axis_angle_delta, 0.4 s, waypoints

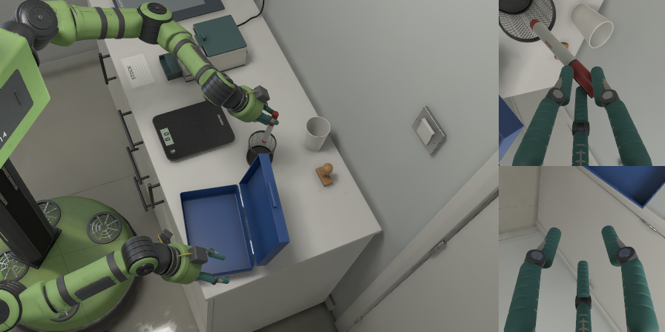R 658 -77 238, 60 36 -72, -16 93 33, 52. L 618 375 223, 52 39 -76, -21 92 32, 24. Camera 784 -448 1480, -11 46 -88, 92 37 8

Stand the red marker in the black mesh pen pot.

right position: 0.0 0.0 0.0; rotation: -0.77 0.07 -0.64 0.4
left position: -0.1 -0.2 -8.2; gripper: 1.4
